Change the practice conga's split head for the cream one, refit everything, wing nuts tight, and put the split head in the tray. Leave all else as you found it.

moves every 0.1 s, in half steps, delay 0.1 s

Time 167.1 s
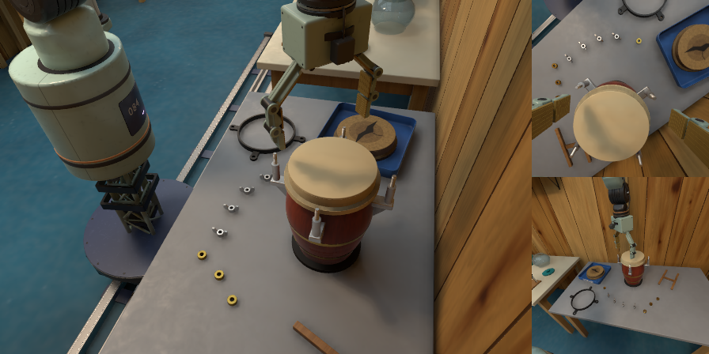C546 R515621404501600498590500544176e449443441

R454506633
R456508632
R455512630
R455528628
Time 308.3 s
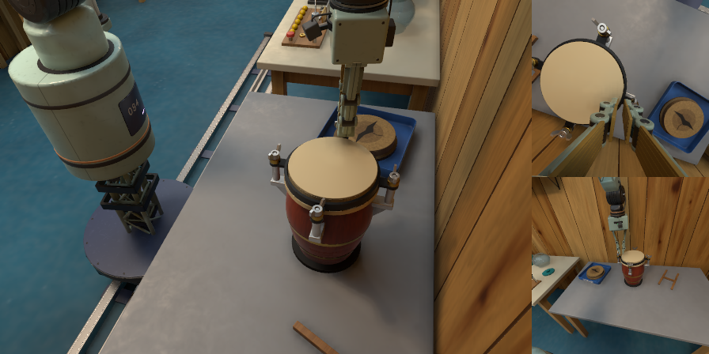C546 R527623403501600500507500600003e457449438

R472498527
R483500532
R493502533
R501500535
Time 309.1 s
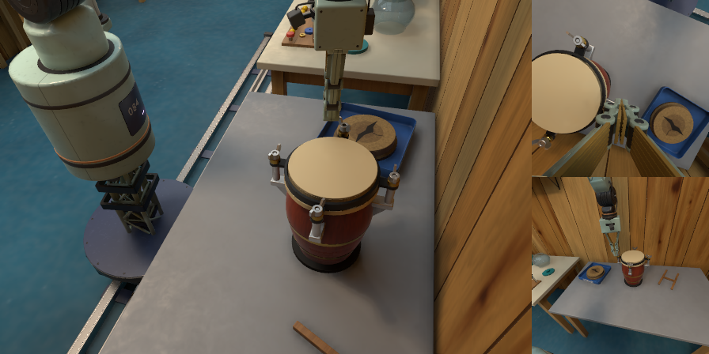C546 R525623415500600499508501600000e457447445

R539502506
R543502497
R540506489
R532502480
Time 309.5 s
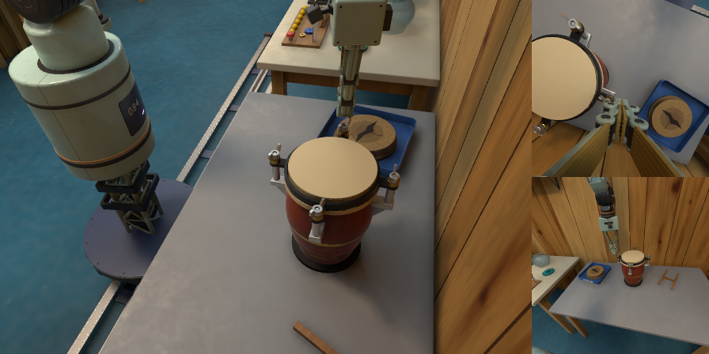C546 R534623415499600499507501600000e462450445

R528500473
R517500468
R509500466
R498500463
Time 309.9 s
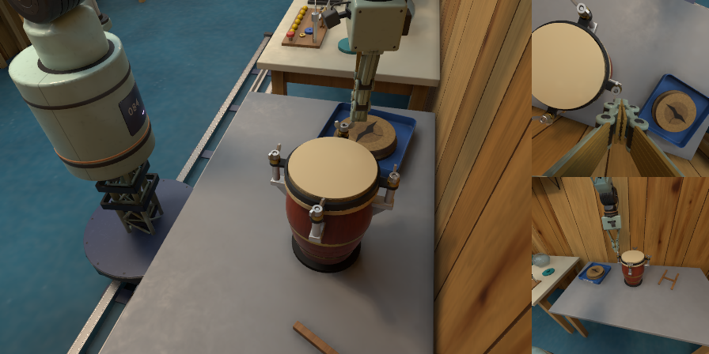C546 R538623410499600500507500600000e464453442

R487500465
R477500472
R469500477
R463500486
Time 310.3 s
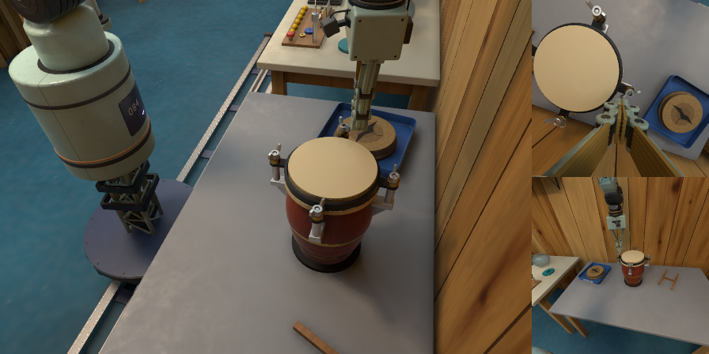C546 R534623403500600500507500600000e461452438

R464500495
hold
R493500500
hold
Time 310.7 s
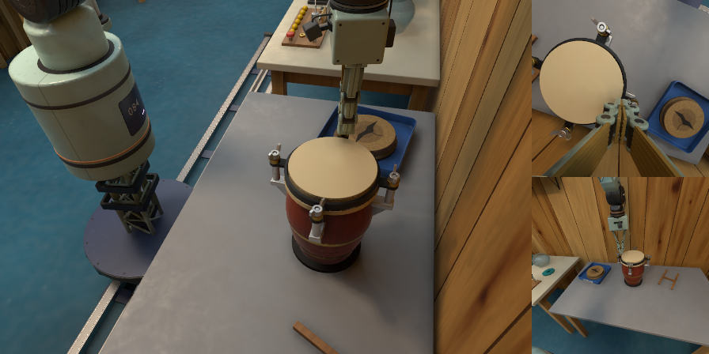C546 R530623402501600500507500600000e459450438

hold
R484500505
R469500510
R463498516
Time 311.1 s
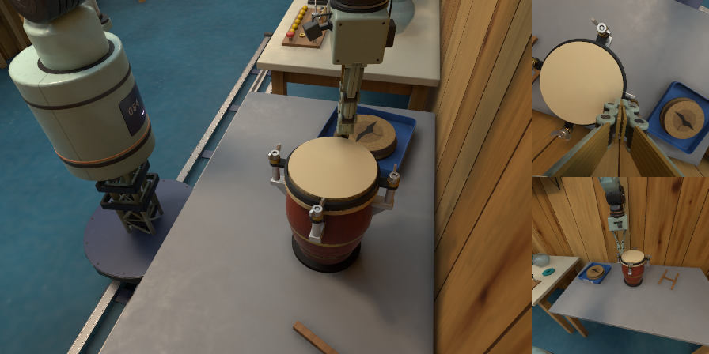C546 R528623403500600500507500600000e458449438

R470500524
R482502531
R487502536
R499502536
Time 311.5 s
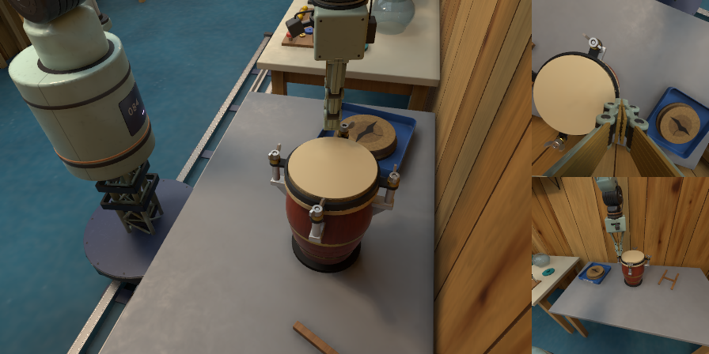C546 R522623409500600499508501600000e455446441

R510500534
R521500529
R529500524
R537500517
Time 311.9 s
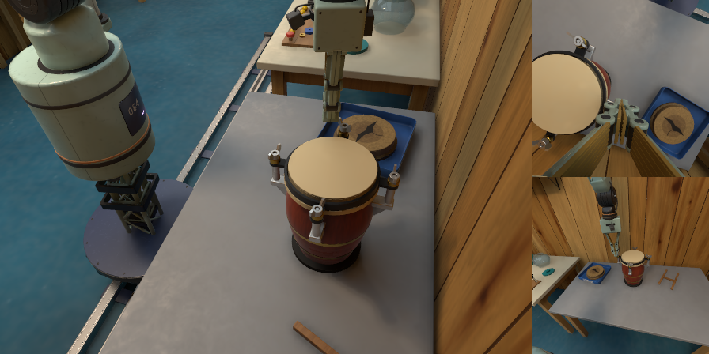C546 R525623415500600499508501600000e457447445

R540500508
R542500499
R541504490
R536504482
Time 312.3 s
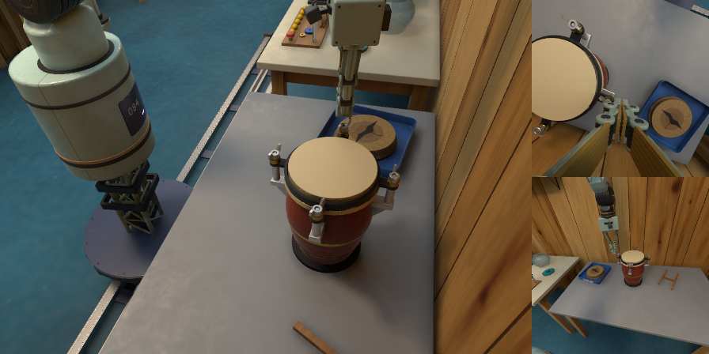C546 R533623416499600499508501600000e462450445

R529500475
R518500469
R511500465
R500500462
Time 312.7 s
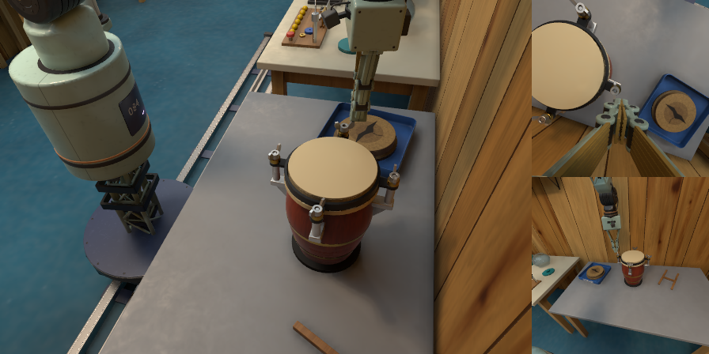C546 R538623411499600500507500600000e464453442

R491500463
R479500471
R471500476
R463500483
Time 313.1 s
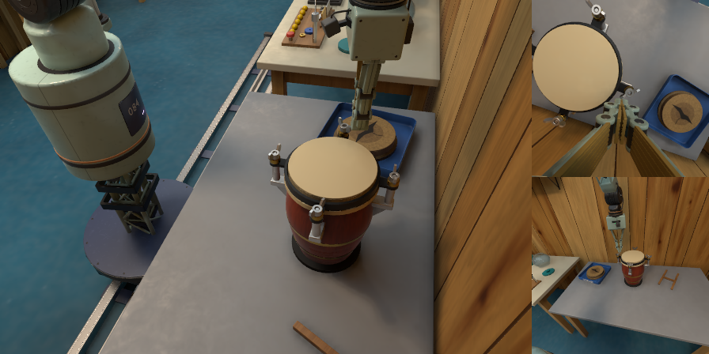C546 R536623404500600500507500600000e462453438

R460500492
R457500503
R459502510
R464500518
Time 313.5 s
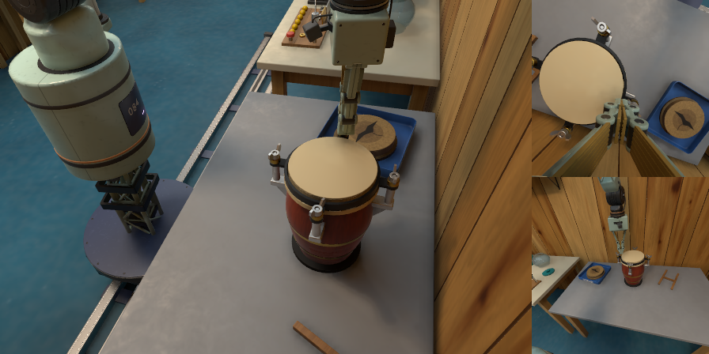C546 R528623403500600500507500600000e457449438

R471500525
R480500532
R489500535
R499500536
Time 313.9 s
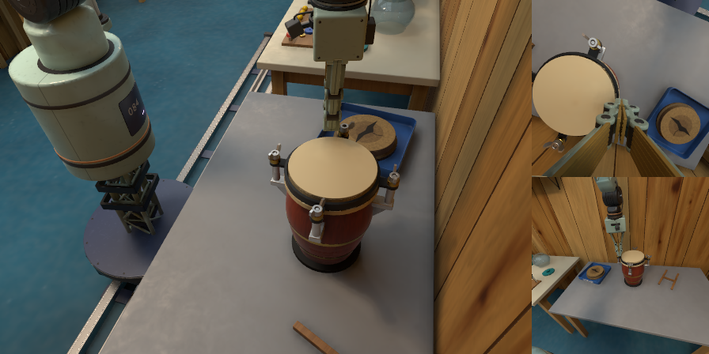C546 R522623408500600499508501600000e455446441

R513500535
R523500528
R529500524
R537500517
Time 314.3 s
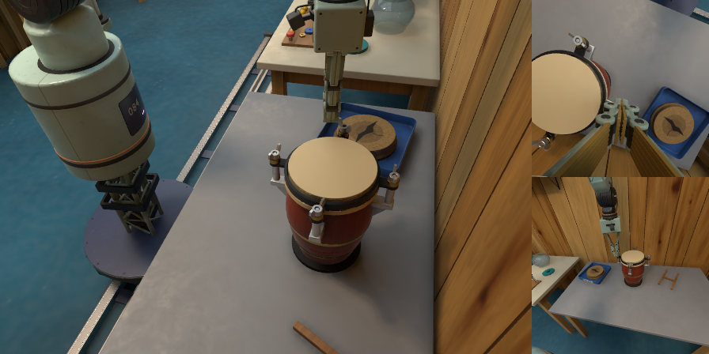C546 R525623415500600499508501600000e458447445

R539502509
R541502498
R541506490
R536502482
